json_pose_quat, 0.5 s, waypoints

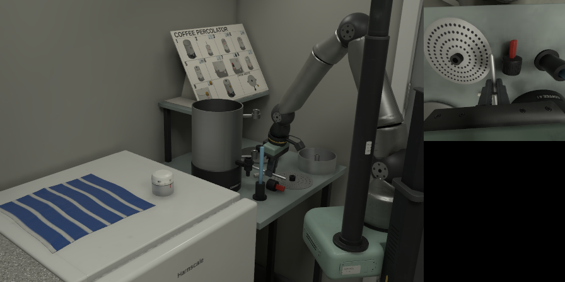R 394 234 47, 15 9 -98, -70 72 -5, 9. Base. Camera -1017 660 686, 93 -14 -34, -15 -99 1
{"arm": {"position": [0.394, 0.234, 0.047], "rotation": [0.088, -0.377, 0.922, 0.010], "gripper": 0.009}, "base": [0.000, 0.000, 0.000]}

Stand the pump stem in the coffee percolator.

{"arm": {"position": [0.436, 0.209, 0.102], "rotation": [-0.079, -0.196, 0.977, -0.033], "gripper": 0.000}}
